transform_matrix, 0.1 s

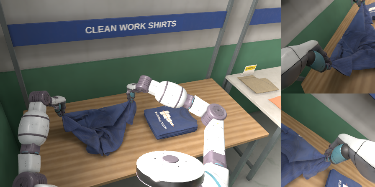R 891 -106 229, 4 0 -100, 100 6 4, 0, tips 22 52 154, 34 67 156, 6 63 154. L 919 353 193, 4 -3 -100, -78 62 -5, 0, tips 19 -47 154, 30 -60 154, 7 -64 155. Base. Camera -255 331 1262, 72 -31 -62, -34 -94 8
right matrix: -0.060 0.997 0.044 0.891 0.998 0.060 0.003 -0.106 0.000 0.044 -0.999 0.229; gripper: 0.000; thumb: 0.022 0.052 0.154; index: 0.034 0.067 0.156; middle: 0.006 0.063 0.154
left matrix: -0.619 -0.784 0.044 0.919 -0.785 0.618 -0.031 0.353 -0.003 -0.054 -0.999 0.193; gripper: 0.000; thumb: 0.019 -0.047 0.154; index: 0.030 -0.060 0.154; middle: 0.007 -0.064 0.155
base: 0.000 0.000 0.000

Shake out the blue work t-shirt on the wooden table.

right matrix: -0.114 0.991 0.064 0.905 0.993 0.114 0.006 -0.125 -0.002 0.064 -0.998 0.243; thumb: 0.025 0.085 0.139; index: 0.028 0.043 0.145; middle: 0.007 0.054 0.149
left matrix: -0.598 -0.799 0.061 0.923 -0.802 0.596 -0.037 0.363 -0.007 -0.071 -0.997 0.209; thumb: 0.025 -0.082 0.140; index: 0.028 -0.040 0.145; middle: 0.007 -0.053 0.149
